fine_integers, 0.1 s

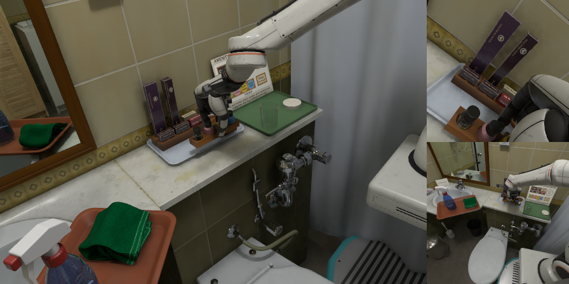R 592 312 70, 4 -2 -100, 99 -14 4, 17, tips 22 40 176, 22 93 178, 10 64 90, -14 60 80, -31 59 73. Base. Camera -34 878 577, 63 -55 -55, -71 -69 -12
59180,31214,7019,23450,20268,309,1707,2167,4028,17638,2203,9345,17785,956,6386,8969,-1407,6024,7993,-3080,5897,7262,0,0,0

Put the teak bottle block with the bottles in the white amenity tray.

63085,33976,6185,23521,20187,490,176,2354,6152,17059,2488,7242,17182,957,6400,8976,-1445,5994,7984,-3003,5871,7319,10,4,1
